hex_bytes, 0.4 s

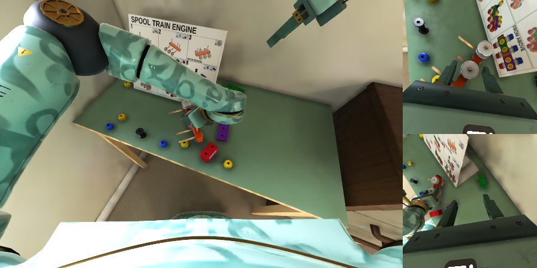R 207 174 403, -36 86 35, 70 1 72, 58. L -37 398 319, -48 74 47, 69 -1 72, 58. Base. Camera 488, 0 86 51, 100 0 0

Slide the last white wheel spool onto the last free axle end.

8008008008008008007818CD80171780080080078E800800800
